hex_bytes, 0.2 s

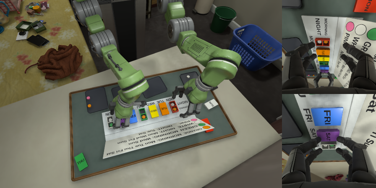R -100 611 222, -31 95 -9, 25 -1 -97, 40, tips 18 -28 147, 18 28 146, -18 28 146, -18 -28 146. L 178 576 270, -25 97 -6, 26 1 -97, 74, tips 19 45 147, 18 -45 147, -18 -44 147, -18 44 147. Base. Camera 666, 0 87 49, 100 0 0

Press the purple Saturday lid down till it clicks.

8267F9868800800800BBA7FF8018018007FB8018007F8802800808802A698B873C7F78A580B6B3800800800800800800800800800800800800800800800
